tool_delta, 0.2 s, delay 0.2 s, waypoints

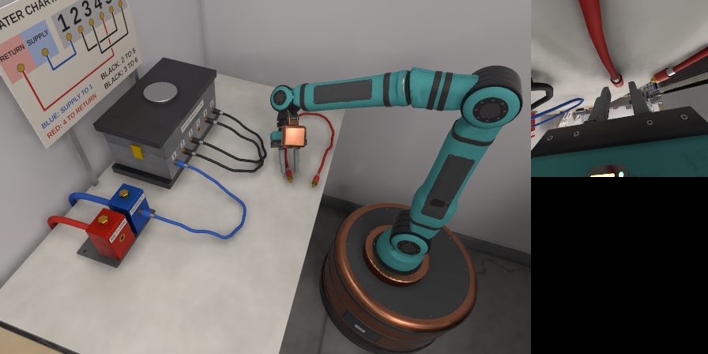R 128 790 714, 9 64 -76, 99 1 12, 33. Camera 821, 5 76 65, 100 -6 0

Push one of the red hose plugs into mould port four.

R513500510500497500500
